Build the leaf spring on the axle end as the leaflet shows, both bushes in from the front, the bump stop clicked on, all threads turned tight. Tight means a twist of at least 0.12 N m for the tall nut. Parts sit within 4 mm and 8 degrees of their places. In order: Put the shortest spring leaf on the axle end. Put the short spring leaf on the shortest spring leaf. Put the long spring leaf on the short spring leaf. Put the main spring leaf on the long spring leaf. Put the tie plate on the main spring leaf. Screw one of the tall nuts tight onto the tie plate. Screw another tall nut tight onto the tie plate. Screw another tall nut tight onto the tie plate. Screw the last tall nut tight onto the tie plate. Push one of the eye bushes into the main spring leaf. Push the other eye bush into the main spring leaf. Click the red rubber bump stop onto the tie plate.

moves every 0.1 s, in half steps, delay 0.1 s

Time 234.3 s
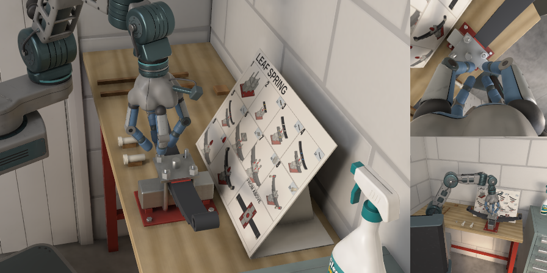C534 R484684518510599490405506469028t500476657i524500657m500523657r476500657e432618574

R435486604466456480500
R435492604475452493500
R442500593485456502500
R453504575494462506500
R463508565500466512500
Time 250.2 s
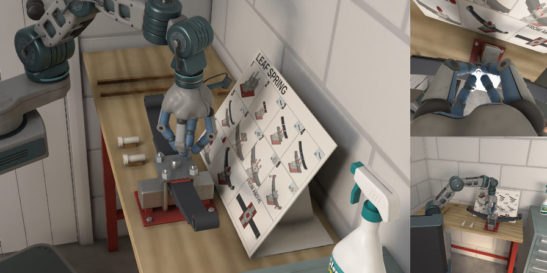C534 R499695527500600500488500401020t500480657i520500657m500520657r480500657e443627572

R500500500500392500500
R501500502500390500500i501500501
R500500500501390502500
R500500500501392502500e503506501
R499500498500392500500
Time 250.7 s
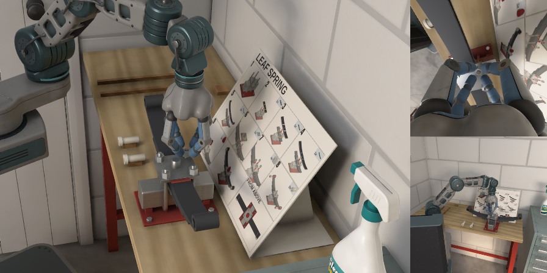C534 R500695527500600500577500436022t500479658i521500658m500520658r480500657e444627572

R500500500500392500500
R500500500500392500500
R500500500500392500500
R500500500500392500500e499504503
R500500500500392500500
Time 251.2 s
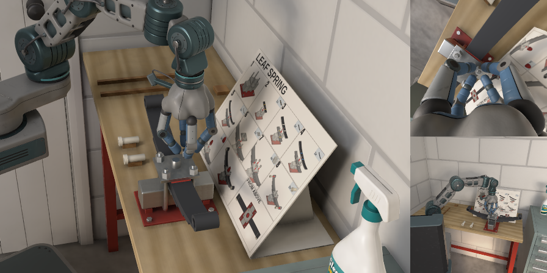C534 R499695526500600500596500529022t500479658i521500658m500520658r480500657e444627572

R500500500500392500500
R500498500500392500500
R500500500500392500500
R498500501500390500500
R500500500499390498500
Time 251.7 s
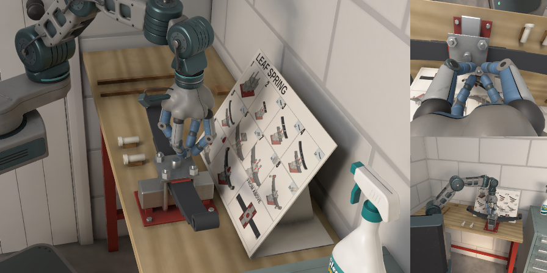C534 R499695526500600500529500596022t500479658i521500658m500520658r480500657e444627572

R500502500499392498500
R500504500500392500500e500504500
R500508500500416500500
R500508500500458500500
R498506501t500506500i494500500m500494500r505500500
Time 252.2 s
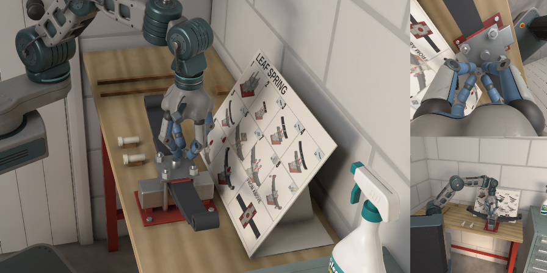C534 R499696526500600500440500580022t500479658i521500658m500520658r480500657e443626572

hold
Rt500506500i494500500m500494500r501500500
R500500500500500500500t500502499i498500499m500498499r502500499
Rt500507496i490500495m500490495r511500495
R500500500t500511494i484500491m500483490r518500491
R500500500500524500500t500511494i483500491m500482490r518500491
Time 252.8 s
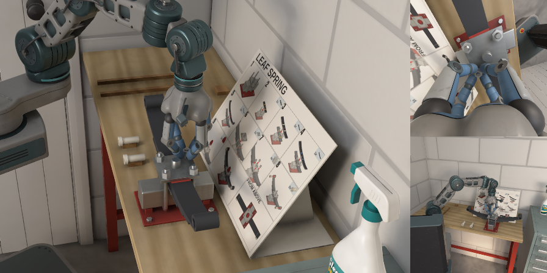C534 R499697527500600500436500577014t500484658i517500658m500517659r481500658e443626572

R500498500500566500500
R500498500500596500500t500511494i483500490m500482490r518500490
R500498500498608501500t500512493i481500489m500480489r520500489e504506502
R502498499498610501500t500514492i479500487m500478487r522500487
R502498499500608500500i478500487m500477486r523500486
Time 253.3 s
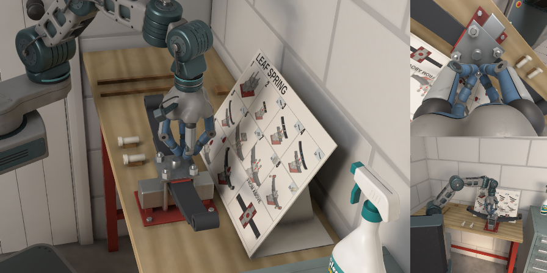C534 R499697527500600500491500600011t500485657i515500657m500516658r483500658e443627572

R501498497500608500500r523500487
R501498497500608500500
R501498497500608500500
R501498497500610500500
R501498497500610500500e498510501
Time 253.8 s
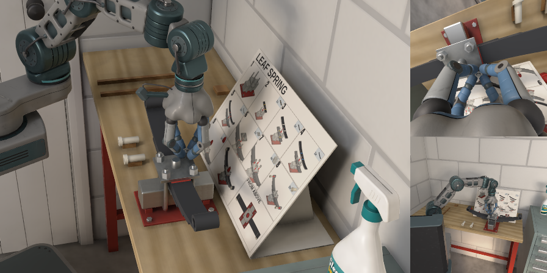C534 R499697527499600500578500562011t500485657i516500657m500515658r483500657e444627572

R501498497500608500500
R501498497498608501500
R500498496498610501500
R500498496499610498500
R500498496499608498500
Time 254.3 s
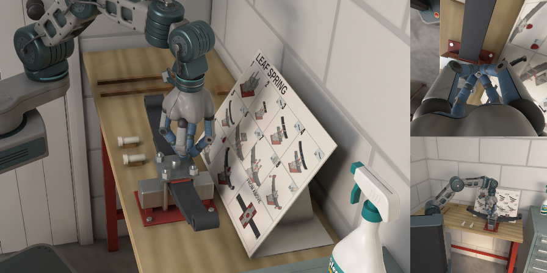C534 R500697527499600500595501468011t500485657i516500657m500515657r483500657e444628572

R500498496500608500500
R498498497500610500500
R498498497500610500500e499504498
R498498497500608500500
R498498497500608500500
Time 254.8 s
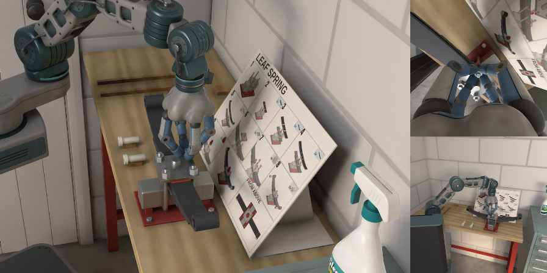C534 R500697527500600500525500403011t500485657i515500657m500515657r483500657e444628572

R498498497500610500500
R498498497500610500500
R496498498500608500500
R496498498499608498500e495504503
R497498499500610500500
